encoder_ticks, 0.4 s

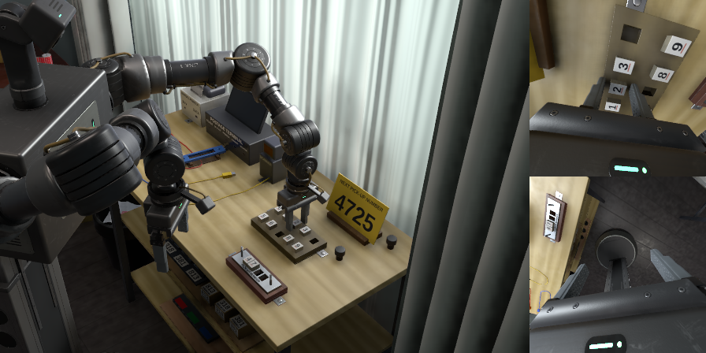R joints 125 17 -101 131 -67 25 -154, 372 -108 332, 0 0 -100, 0 -100 0, 110. L joints 88 39 -122 84 -57 2 95, 545 364 36, 0 0 -100, -65 -76 0, 43. Torso joints 785. Base. Camera 751 -957 1164, -18 79 -59, 97 22 0
3476,2245,897,3543,1289,2333,295,110,3055,2491,663,3001,1395,2074,3131,43,785,0,0,2048

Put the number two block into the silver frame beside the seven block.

3476,2245,897,3543,1289,2334,295,110,3055,2491,663,3000,1395,2075,3130,2,785,0,0,2048
